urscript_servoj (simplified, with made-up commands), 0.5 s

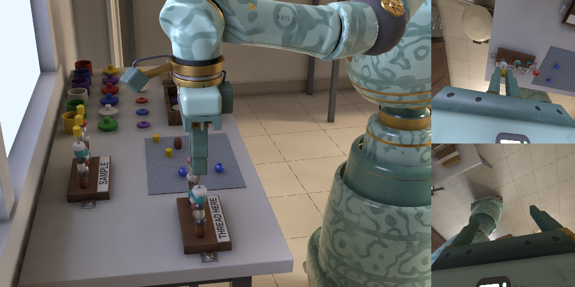R joints 1 120 20 136 -88 90 -157, 334 -307 276, 0 0 -100, 0 -100 0, 110. L joints 66 55 -24 50 98 -129 32, 510 616 139, 1 0 -100, 12 -99 0, 12. Torso joints 283. Camera 501 1329 520, -2 -90 -44, -100 2 -1
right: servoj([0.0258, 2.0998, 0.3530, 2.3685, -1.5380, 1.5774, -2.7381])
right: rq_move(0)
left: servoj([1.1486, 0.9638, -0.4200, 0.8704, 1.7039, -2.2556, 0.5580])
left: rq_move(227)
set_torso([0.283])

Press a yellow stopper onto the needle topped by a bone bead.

left: servoj([1.1329, 0.9638, -0.4175, 0.8738, 1.6964, -2.2367, 0.5492])
left: rq_move(255)
